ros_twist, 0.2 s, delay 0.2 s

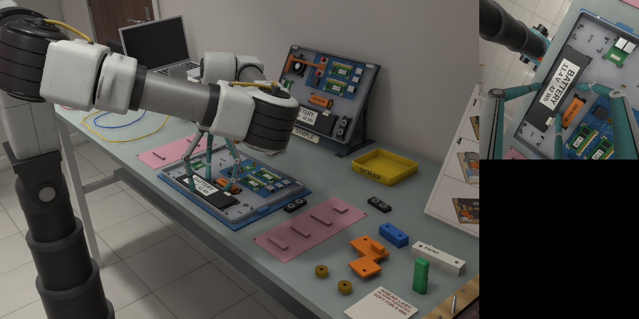R 382 -22 28, -21 -3 -98, 97 11 -21, 79, tips 0 -48 200, 39 23 199, -39 21 199. Base. Camera -90 -1066 680, 42 78 -46, 86 -51 -8

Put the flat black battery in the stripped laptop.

twist: {linear: {x: 0.006, y: -0.001, z: 0.056}, angular: {x: -0.01, y: -0.01, z: -0.06}}
gripper: {position: 0.089}
thumb: {thumb_x: 0.000, thumb_y: 0.000, thumb_z: 0.000}
index: {index_x: 0.000, index_y: 0.000, index_z: 0.000}
middle: {middle_x: -0.003, middle_y: 0.009, middle_z: 0.000}
cmd_vel: {linear: {x: 0.000, y: 0.000}, angular: {z: 0.00}}
